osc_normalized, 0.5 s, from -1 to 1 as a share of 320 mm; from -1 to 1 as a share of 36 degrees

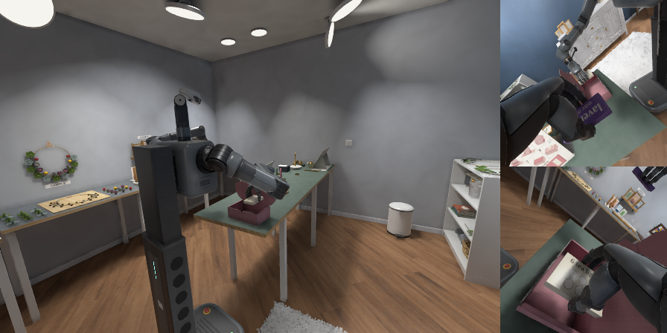R 505 -13 155, 0 2 -100, -10 100 2, 75, tips 17 2 124, 28 93 125, 6 93 125, -17 93 121. L 466 384 382, 0 1 -100, -9 100 1, 43, tips 17 -16 123, 26 -76 125, 6 -76 124, -15 -75 121. Base. Camera -481 -895 649, 72 66 -20, 67 -74 -4

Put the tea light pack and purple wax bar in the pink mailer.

[0.043, 0.006, -0.281, 0.000, 0.000, 0.000, -0.24, 0.000, 0.000, 0.000, 0.000, -0.003, 0.000, 0.000, 0.000, 0.000, 0.000, -0.003, -0.001, 0.000, 0.000, 0.000, 0.000, 0.000, 0.000, 0.40, 0.000, 0.000, 0.000, 0.000, 0.000, 0.000, 0.000, 0.000, 0.000, 0.000, 0.000, 0.000, 0.000, 0.000, 0.000]
